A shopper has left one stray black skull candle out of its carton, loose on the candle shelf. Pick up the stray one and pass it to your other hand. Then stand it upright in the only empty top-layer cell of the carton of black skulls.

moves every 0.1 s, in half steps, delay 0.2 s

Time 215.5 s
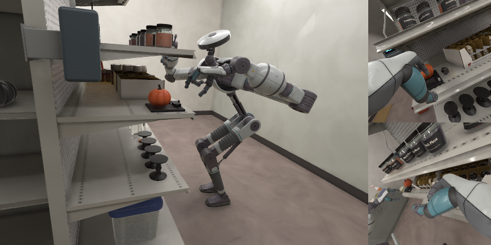C517 R483520665560545433420524444060t561530650i530590655m506630655e472559810 L513549531452588505587547518043t522485653i521399655m508445593e667554548

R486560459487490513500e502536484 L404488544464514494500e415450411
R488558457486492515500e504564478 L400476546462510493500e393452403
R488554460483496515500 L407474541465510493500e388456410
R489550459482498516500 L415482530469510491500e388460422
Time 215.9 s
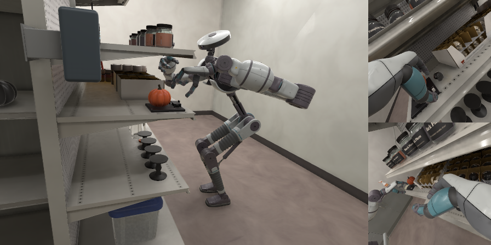C517 R481532657562544435424512436060t561530650i530590655m506630655e472571805 L494548539456589488590544496043t522485653i521399655m508445593e649545530

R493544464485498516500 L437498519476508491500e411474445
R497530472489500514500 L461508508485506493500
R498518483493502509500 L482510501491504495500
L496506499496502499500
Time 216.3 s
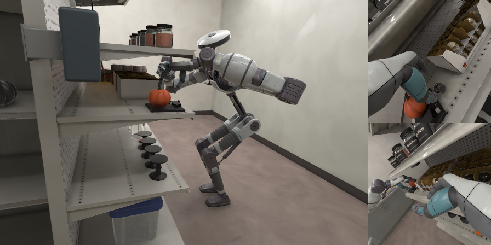C517 R479541649559544432425497434060t561530650i530590655m506630655e474583801 L480547543460588475591537483043t522485653i521399655m508445593e631539518

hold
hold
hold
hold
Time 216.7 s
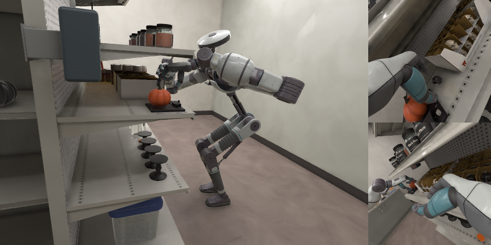C517 R479542648557543431425494434060t561530650i530590655m506630655e475584800 L480548543460588474591536482043t522485653i521399655m508445593e630538517

L500500500
L497500500500502500500
L488502499498506503500
L477506497497512508500
L458512495495518513500
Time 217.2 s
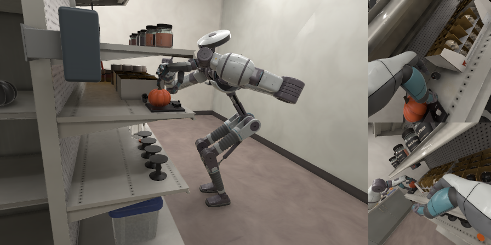C517 R479542648557544431425494434060t561530650i530590655m506630655e475584800 L479547543460588474591536481043t522485653i521399655m508445593e630538517

L442516496494522518500
L438510497494524518500
L443502501493522515500e467502484
L459502501494516511500e473502489
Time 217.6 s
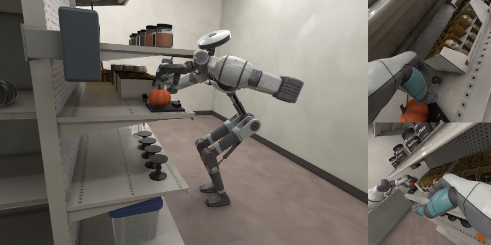C517 R479542648557544431425494434060t561530650i530590655m506630655e475584800 L469550542448582477584544468043t522485653i521399655m508445593e626537515

L476504499497510508500
L490504500
hold
L500500500
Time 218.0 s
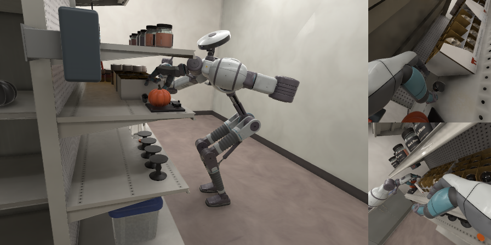C517 R479542648557544431425494434060t561530650i530590655m506630655e474584800 L461550543441578480577548458043t522485653i521399655m508445593e622537514

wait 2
L498502499
L491512495t500496500i500504500
L481524492500502500500t500495500i500505500
L470536489i500505500
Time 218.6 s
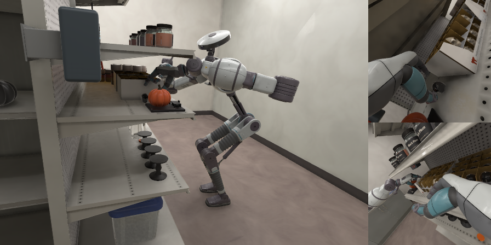C517 R479542648557544431425494434060t561530650i530590655m506630655e474584800 L461550542440578480577548458043t522485653i521399655m508445593e621537514

L467540490t500496500i500505500
L473536492t500496500i500505500
L482522494i500505500
L492510497t500496500i501506500
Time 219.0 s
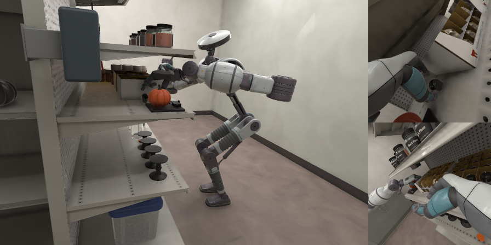C517 R479542648557544431425494434060t561530650i530590655m506630655e474584800 L455558540440578481577548457034t522480653i522405655m508445593e617536512

L498504499t500496500i501506500
Lt500496500i501506500
L500500500t500496500i500505500
Lt500495500i500505500
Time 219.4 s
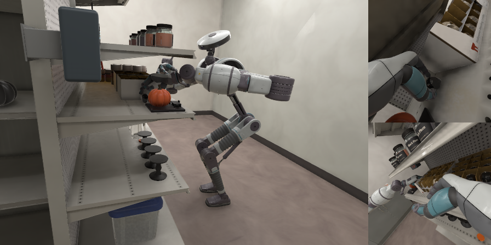C517 R479542648557544431425494434060t561530650i530590655m506630655e474584800 L454560540440578481577548457026t521476653i523411655m508445593e616536511

Lt500495500i499500500
Lt500495500
Lt500498499i501505499m500500499
Lt500494499i502511498m500500497
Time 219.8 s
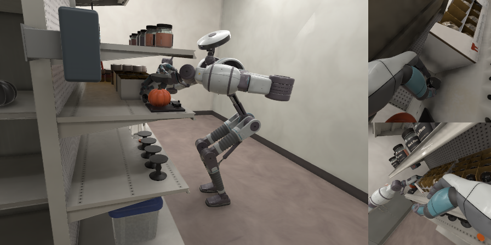C517 R479542648557544431425494434060t561530650i530590655m506630655e474584800 L454560540440578481577548457021t522471654i522413655m508445593e616536511

Lt500491498i502515497m500501496
L502496501t501489498m500500496
L512482501502502501500t501488497i502513497m500500496
L526464505503506500500t501487497m500500496
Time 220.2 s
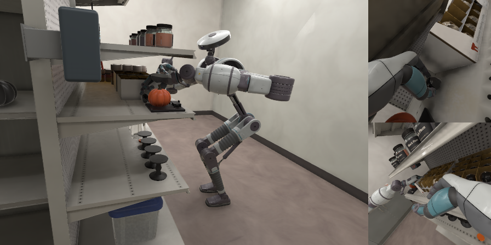C517 R479542648557543431425494434060t561530650i530590655m506630655e474584800 L454560540440578481577548457020t521471653i523416655m508446590e616536511

L559456513504510501500m500500496e555512520
Re502498504 L587456522508514503500i501512497m500500496e582518534
L602466532510518503500e597526545
L602478539509520502500m501500496e590534548
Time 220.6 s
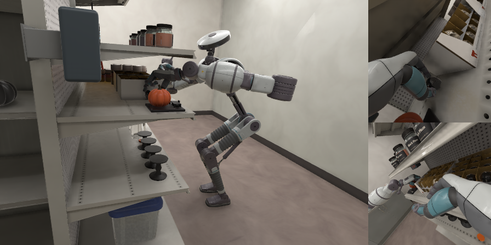C517 R478542648557543431425494434060t561530650i530590655m506630655e475584800 L462553542439578485574549455019t521471653i523416655m508446585e626537516

L593482553508522499500e572540544
L582482567507524495500t501488498m500500497e554542535
L565474582505526491500m500499498
L548466591504528488500
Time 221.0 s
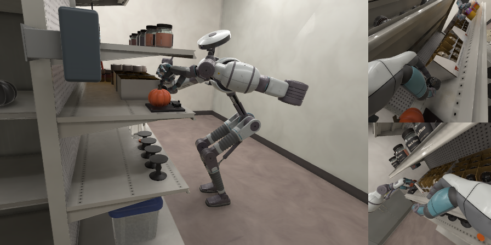C517 R479542648557543431425494434060t561530650i530590655m506630655e475584800 L482548552437578498567553448019t521471653i523416655m509445581e642545525

L529462599502528484500
L514458602500528480500
R501496496501500498500 L503456604500528474500e400466442
R503492490503498500500 L495454603499528472500e374460434
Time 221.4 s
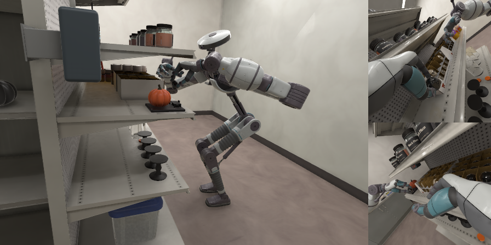C517 R479542648557544431425494434060t561530650i530590655m506630655e475584800 L492541571445583510560548437020t521471653i523416655m509444579e637543521

R505488481503500500500 L487454604501526470500e354456439
R504486475504502498500 L483458606502522471500
R507486472504502498500 L480464609501514476500
R505484474504504498500 L480470609501506483500
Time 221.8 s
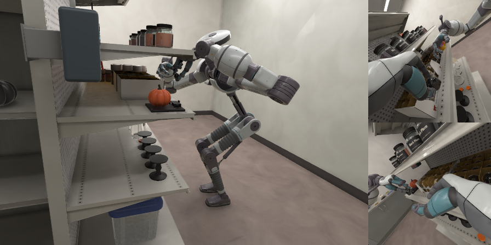C517 R480540646558544431425496434060t561530650i530590655m506630655e470583796 L491532592465592518556536425020t521471653i523416655m509444579e609534509

R505484474504506498500 L483478599503500490500
R504488472504508498500 L487484584504496495500
R503490474503508500500 L492492559503494500500
R502492481 L496496538503494502500
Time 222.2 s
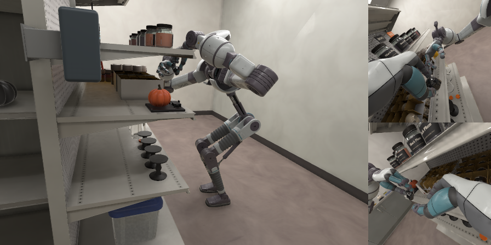C517 R480537640556546431423499436060t561530650i530590655m506630655e463580788 L488527613477595519557530424020t521471653i523416655m509444579e583526505

R502496491 L499498517
R500498497500502500500 L501498506
hold
R500500500
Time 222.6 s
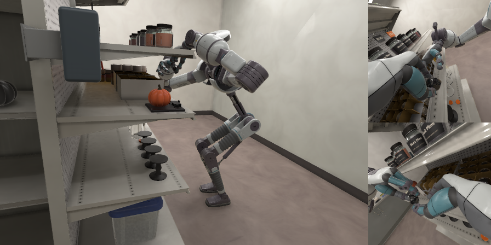C517 R481536637554546430421500439060t561530650i530590655m506630655e461579785 L487526620475595520560531426020t521471653i523416655m509444579e579524505

hold
hold
R504496485501502498500t501500500
R507490468502504497500
R511486450
